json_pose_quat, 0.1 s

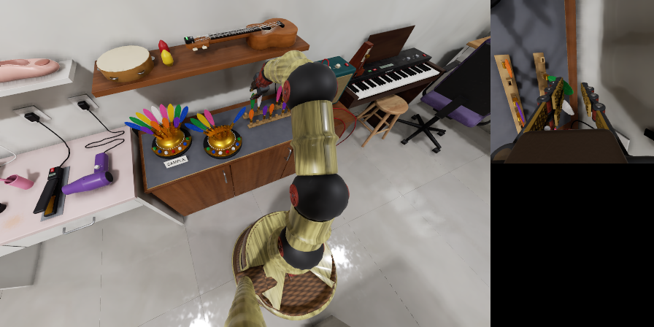R 849 -123 185, 60 6 -80, 79 8 60, 34. Base. Camera 44 170 809, 49 -15 -86, -29 -96 0
{"arm": {"position": [0.849, -0.123, 0.185], "rotation": [0.215, 0.635, 0.704, 0.234], "gripper": 0.034}, "base": [0.000, 0.000, 0.000]}

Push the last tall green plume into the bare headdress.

{"arm": {"position": [0.849, -0.123, 0.186], "rotation": [0.216, 0.635, 0.704, 0.234], "gripper": 0.000}}
